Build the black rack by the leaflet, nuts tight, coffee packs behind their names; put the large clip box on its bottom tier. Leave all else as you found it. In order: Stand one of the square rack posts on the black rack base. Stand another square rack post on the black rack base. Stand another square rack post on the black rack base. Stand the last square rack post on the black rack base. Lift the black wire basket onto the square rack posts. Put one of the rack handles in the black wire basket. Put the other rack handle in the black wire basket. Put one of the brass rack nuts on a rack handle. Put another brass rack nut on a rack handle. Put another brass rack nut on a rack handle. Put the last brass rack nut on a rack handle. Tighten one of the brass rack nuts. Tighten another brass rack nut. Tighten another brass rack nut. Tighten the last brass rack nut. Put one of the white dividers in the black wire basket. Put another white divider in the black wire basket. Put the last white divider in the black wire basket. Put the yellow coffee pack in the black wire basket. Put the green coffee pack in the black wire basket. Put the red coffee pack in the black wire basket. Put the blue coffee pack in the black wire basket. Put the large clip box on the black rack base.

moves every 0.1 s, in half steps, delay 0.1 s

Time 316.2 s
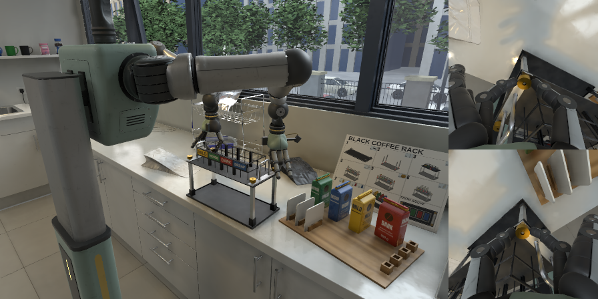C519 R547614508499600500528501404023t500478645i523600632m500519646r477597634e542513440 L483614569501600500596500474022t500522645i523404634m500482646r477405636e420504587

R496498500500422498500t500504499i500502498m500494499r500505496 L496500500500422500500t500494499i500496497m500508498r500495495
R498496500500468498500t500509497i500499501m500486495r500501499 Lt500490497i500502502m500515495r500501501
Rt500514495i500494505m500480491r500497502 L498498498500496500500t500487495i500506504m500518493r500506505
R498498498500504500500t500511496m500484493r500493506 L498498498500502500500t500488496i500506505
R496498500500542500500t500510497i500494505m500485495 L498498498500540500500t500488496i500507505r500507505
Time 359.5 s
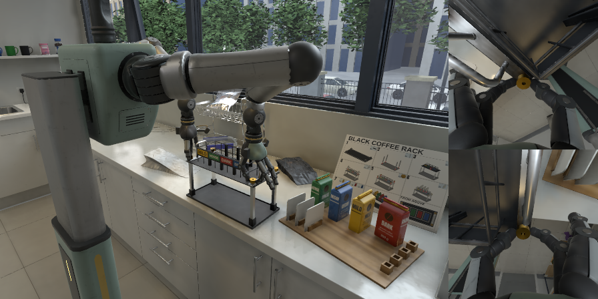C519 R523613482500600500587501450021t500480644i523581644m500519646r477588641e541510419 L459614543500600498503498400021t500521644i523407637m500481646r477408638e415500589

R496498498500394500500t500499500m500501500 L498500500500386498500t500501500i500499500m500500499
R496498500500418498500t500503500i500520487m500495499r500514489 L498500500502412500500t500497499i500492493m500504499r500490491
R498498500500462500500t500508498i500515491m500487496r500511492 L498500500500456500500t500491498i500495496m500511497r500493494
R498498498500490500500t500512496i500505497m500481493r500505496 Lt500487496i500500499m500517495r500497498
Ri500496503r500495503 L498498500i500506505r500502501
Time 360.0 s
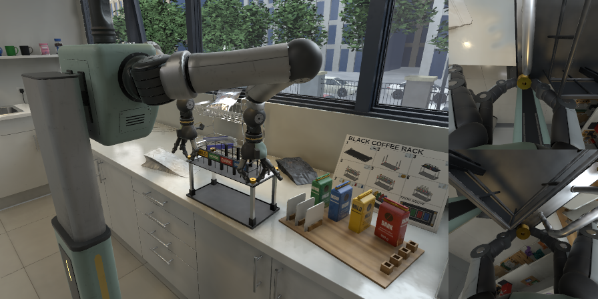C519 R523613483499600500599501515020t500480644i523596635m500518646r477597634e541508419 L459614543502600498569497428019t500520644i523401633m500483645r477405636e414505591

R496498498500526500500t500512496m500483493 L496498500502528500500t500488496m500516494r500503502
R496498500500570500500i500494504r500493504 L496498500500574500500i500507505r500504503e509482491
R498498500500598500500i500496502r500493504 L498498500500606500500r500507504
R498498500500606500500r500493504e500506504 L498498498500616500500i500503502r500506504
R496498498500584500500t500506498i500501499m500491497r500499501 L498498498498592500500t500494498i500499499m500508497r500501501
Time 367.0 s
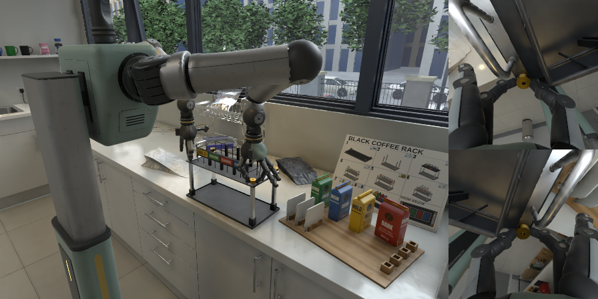C519 R523613482500600501593500462018t500481644i523589640m500517646r477586642e541509419 L459614543501600498517498401018t500519644i523413641m500483645r477410639e415502590

R498498500500540500500t500500499i500503498m500500499r500502499 L498498498500542500500t500501500i500494496m500501500r500499499
R496498500500484498500t500499500m500501500e501494506 L496498498500484500500m500499500e502500500
R496498500500432498500 L496498498500428498500t500501500
R498498500500402500500t500499500m500501500 L496500498500394498500t500501500
R498498498500394500500e498490504 L496500500500384500500t500502500m500500499e493522509
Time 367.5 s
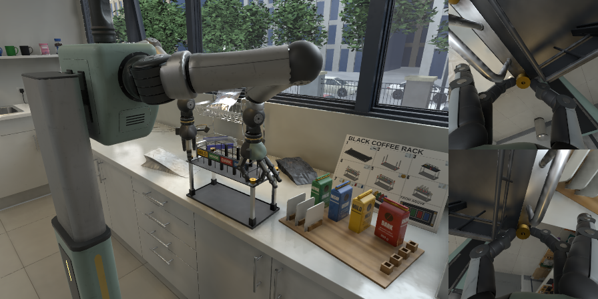C519 R523613482500600500591500458022t500479644i523592638m500518646r477588640e541509419 L459614543501600498512498401022t500520644i523409639m500481646r477411639e415501589

R498498498500416500500t500503500i500509492m500495499r500513489 L498498500500408500500t500497499i500490491m500505499r500488491
R498498500500460500500t500508498i500504497m500487496r500511492 L498498500502456500500t500491498i500493494m500512497r500494495
R496498500500490500500t500512496i500498501m500481493r500504497 L498500500t500487496i500497498m500517494r500501500
Ri500493505r500493505 Li500502502r500506504
R496498500500526500500t500511496m500482493r500494505 L498498502500526500500t500488496i500504503m500517494r500507504
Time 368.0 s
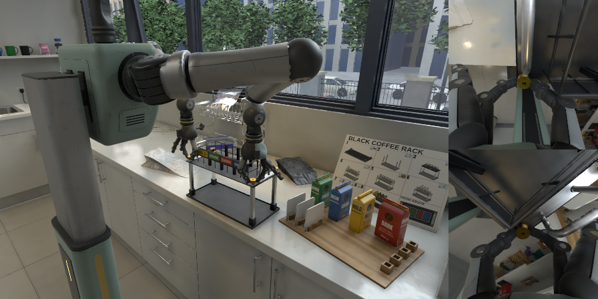C519 R523613482500600501599500515019t500480644i523595636m500517646r477597634e541508419 L459614543502600499569498427018t500520644i523405636m500484645r477406636e414504591

R496498500500568500500i500493504r500493505 L498498502498574500500i500504503r500507504
R496498498500598500500i500493504r500494504 L498500500498606500500i500503502r500507504e505480493
R498498500500606500500i500493504r500497502 L498500500500614500500i500502501r500506503
R498498500500582500500t500506498i500499501m500491497r500501500e501502506 L498498498500590500500t500494498i500501500m500509497r500501501
R498498500500540500500t500501500i500504498m500500501r500504498 L498498498498544500500t500501500i500498499m500501500r500497498
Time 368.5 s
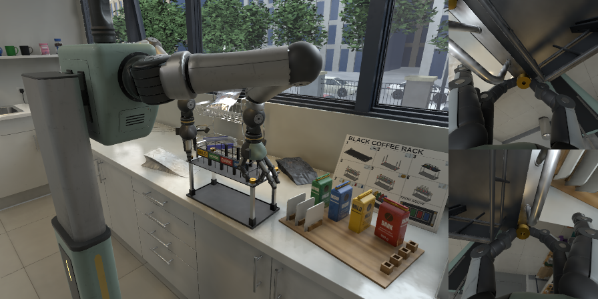C519 R523614482500600500584500446019t500480644i523585642m500517645r477588640e541510419 L459614543500600498498498400018t500519644i523411640m500484646r477416641e415501589

R498498500500486500500t500499500m500501500 L496500498498484498500m500500499
R496498500500432500500 L496500498500426498500t500501500m500500499r500497498
R496498498500402500500t500499499m500501499 L496500498500394500500t500501500m500500499
R498498498500394500500t500499500e501490506 L498498500502384500500t500501500m500499500e495518507
R498498500500418500500t500498500 L498498500502410500500t500502500
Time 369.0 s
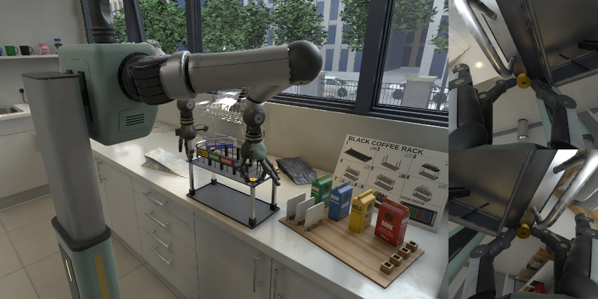C519 R523613482500600500599500488023t500479644i523589639m500519646r477591638e541509419 L459614543501600498544497410022t500522645i523408638m500482645r477412639e414503590

R498498500500462500500 L496500500500458500500
R498498500500490500500t500499500 Lt500502499m500499500
Rt500501500 L498498500t500501499
Rt500501500
R496498498t500501501i500514490m500499501r500511491 Lt500497501i500489491m500501501r500486490
Rt500499500
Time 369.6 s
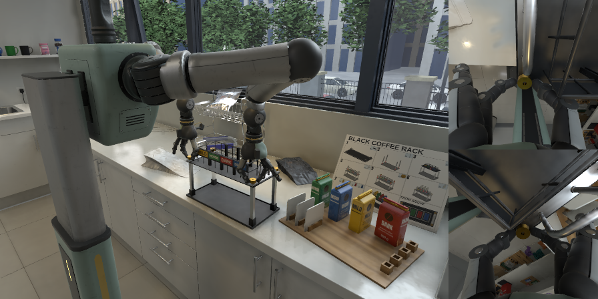C519 R523613483499600500599500515024t500478644i523589639m500520646r477592638e541508419 L459614543502600498569498427025t500523644i523408638m500481645r477412639e414505591

Rt500504499i500508494m500492498r500507495
Rt500509497i500499501m500485494r500497502 Lt500501500m500501500
Rt500511497i500494505m500482493r500494505 Lt500497499i500500499m500507498r500500501
Rt500511496i500493505m500482493r500492506 Lt500492497i500504503m500513495r500504503
Ri500493505r500496503 Lt500487495i500506505m500519492r500506505
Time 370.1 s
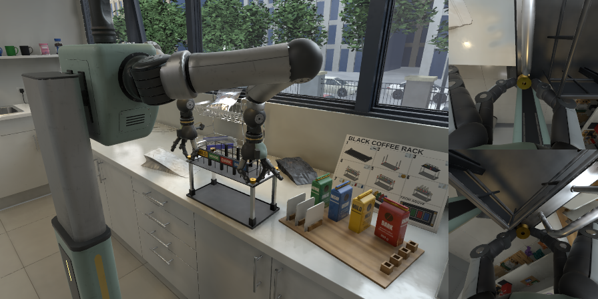C519 R523613482499600500599500515019t500480644i523597634m500517646r477595636e541508419 L459614543502600499569498427022t500522645i523398630m500482646r477398629e414504591

Ri500495504r500497502 Li500506505m500517493r500506505
R496498498500524500500t500510497i500494504 L498498500500526500500t500488496i500506505r500506505
R496498498500568500500i500494504 L498498500500574500500i500507505r500507505
R498498500500598498500i500497502r500501499e500504504 L496498500500606500500i500507504r500507505e509478491
R498498500500606498500i500498501 L496498498500614500500i500507504r500507504
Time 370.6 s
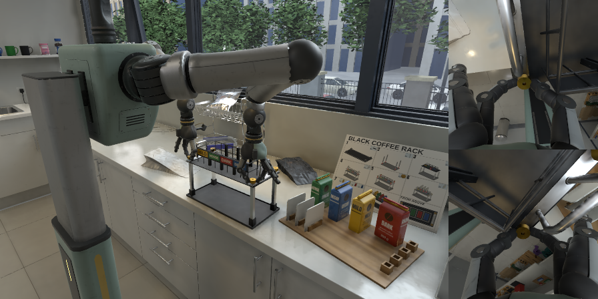C519 R523614482499600500600501491019t500481644i523588641m500517646r477587641e541509419 L459614543501600498547498412018t500520644i523407637m500484645r477407636e414504590

R498498500500582500500t500506498i500500499m500491497r500501499 L498498498498590500500t500494498i500501501m500509497r500501501
R498498500500538500500t500501500i500501499m500501500r500502499 L498498498498542500500t500501500i500496498m500501500r500496498
R498498500500486500500t500500499i500502499 L498498498500484500500i500495497m500499500r500495497
R498498500500432500500t500499500i500501500m500501500e500492504 L496498498500428500500t500501500
R498498498500402500500m500501500 L496500498500394498500t500501500
